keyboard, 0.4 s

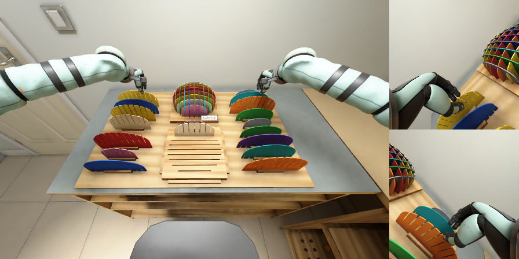R 278 363 504, 0 99 12, 0 -12 99, 16, tips 13 25 104, 18 54 105, 4 54 105. L -217 360 505, 1 99 12, -2 12 -99, 11, tips 12 -27 104, 17 -51 106, 4 -50 105. Base. Head 0 45. Camera 1370, 0 78 62, 100 0 0

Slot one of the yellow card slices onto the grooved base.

L> a53 f4 w37 q2 x1
